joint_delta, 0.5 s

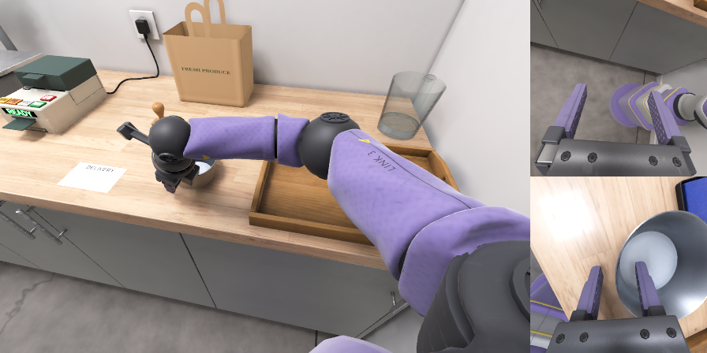R joints 79 28 -83 82 -126 69 20, 495 -83 36, 47 3 -88, 54 -80 26, 36. L joints -11 53 63 121 -71 105 -19, 246 305 188, 47 -56 -68, -65 -75 16, 68. Torso joints 395. Camera 105 -43 408, 57 -39 -72, -56 -83 0

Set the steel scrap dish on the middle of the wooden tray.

R500498500495500499498464
